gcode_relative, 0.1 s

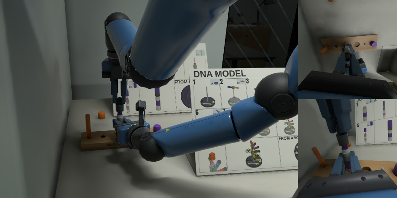R 647 58 71, 99 -8 -14, -9 -100 0, 21. L 648 58 155, 0 0 -100, -60 -80 0, 17. Base. Camera -87 426 469, 78 -51 -36, -54 -84 2

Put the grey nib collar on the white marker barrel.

T1 G91 G1 X0.0 Y0.0 Z0.0 A0.0 B0.0 C0.0 S10.6
T2 G91 G1 X0.0 Y0.0 Z-3.6 A0.0 B0.0 C0.0 S9.9
